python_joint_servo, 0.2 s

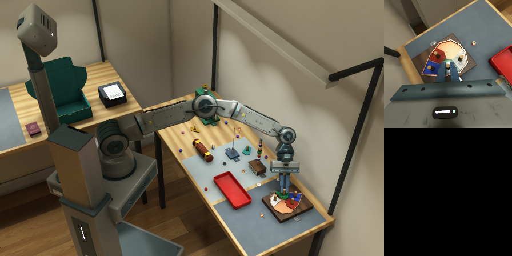R joints 44 75 -41 50 3 65 -84, 294 -653 66, -54 -26 -80, -42 91 -1, 9. Torso joints 553. Base. Camera -909 -839 1417, 67 34 -66, 45 -89 0
arm.servo_j([0.764, 1.307, -0.719, 0.868, 0.055, 1.131, -1.474])
arm.gripper.move(0.009)
torso.move(0.553)
base.move(0.000, 0.000, 0.000)

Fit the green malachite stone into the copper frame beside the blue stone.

arm.servo_j([0.764, 1.316, -0.717, 0.864, 0.057, 1.129, -1.466])
arm.gripper.move(0.000)
